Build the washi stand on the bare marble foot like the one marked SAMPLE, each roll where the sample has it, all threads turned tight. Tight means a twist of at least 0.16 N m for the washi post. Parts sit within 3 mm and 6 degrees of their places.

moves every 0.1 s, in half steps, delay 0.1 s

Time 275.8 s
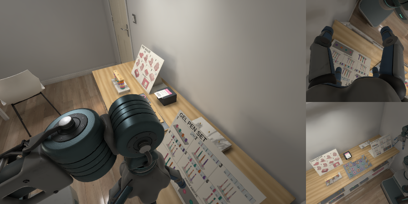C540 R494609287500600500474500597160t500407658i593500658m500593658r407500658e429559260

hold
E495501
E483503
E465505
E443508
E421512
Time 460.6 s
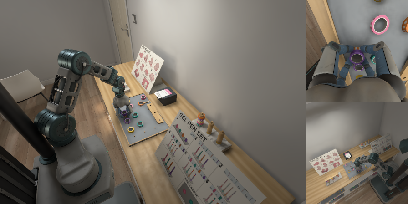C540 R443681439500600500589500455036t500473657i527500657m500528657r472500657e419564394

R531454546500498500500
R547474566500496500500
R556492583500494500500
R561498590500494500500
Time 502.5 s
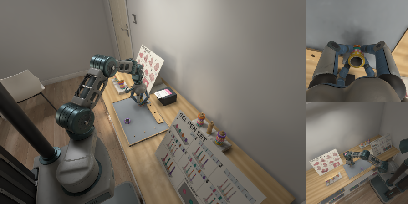C540 R469680469500600500511500599036t500472656i527500656m500527657r472500656e441579412

R500500500t500497500i503500500m500503500r497500500
R501500498t500495500i505500500m500505500r495500500
Rt500493500i507500500m500507500r493500500
Rt500495501r495500501
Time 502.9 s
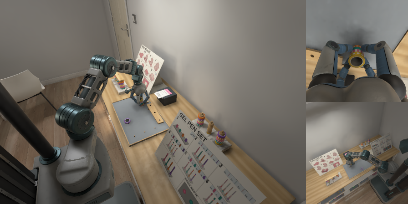C540 R469680469500600500510500600042t500469656i530500657m500530657r469500657e441579413

Rt500497501i504500501
Rr498500501
Rr499500500
R500502500
R500508500
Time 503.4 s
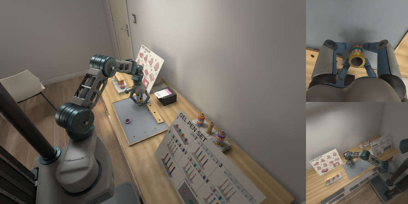C540 R469680469500600500510500600053t500464657i536500658m500536657r464500658e441579412

R500514500
R500516500
R500516500t500506500i494500500m500495500r506500500
Rt500501500i497500499m500499500r502500500
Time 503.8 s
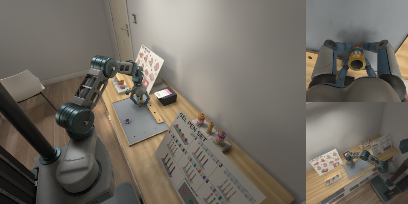C540 R469683469500600500510500600053t500464657i536500658m500536657r464500657e441580413

Rt500504499i492500498m500494499r507500499
R501500498t500505500i495500500m500496500r505500500
Rt500504500
R500500500t500504501i497500501m500497501r504500501
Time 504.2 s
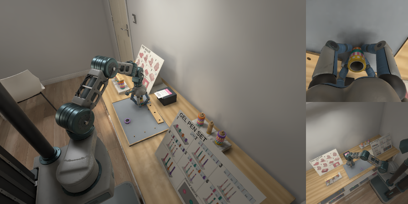C540 R469684469500600500510500600042t500470657i529500657m500531657r470500657e441581413

Rt500501500i499500500m500500501r501500500
Rt500503499i495500498m500495499r505500498
Rt500506497i490500496m500491496r510500496
Rm500490495r511500495
R500494500m500491496r510500496
